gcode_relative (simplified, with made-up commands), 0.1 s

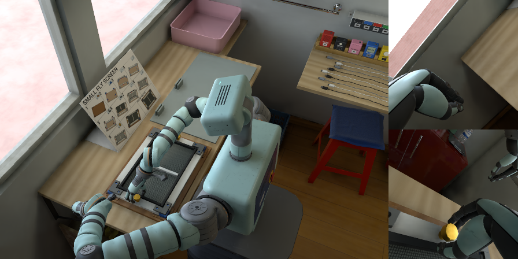R 404 64 58, 1 -1 -100, 44 90 0, 35, tips 13 16 104, 18 63 106, 3 63 105. L 518 251 126, 9 0 -100, -100 1 -9, 0, tips 12 -35 104, 18 -42 105, 4 -41 105. Base. Camera -140 699 1384, 28 -60 -75, -91 -42 0

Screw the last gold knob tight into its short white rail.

T1 G91 G1 X0.7 Y0.3 Z-0.2 A0.3 B-0.4 C9.3 S35.1
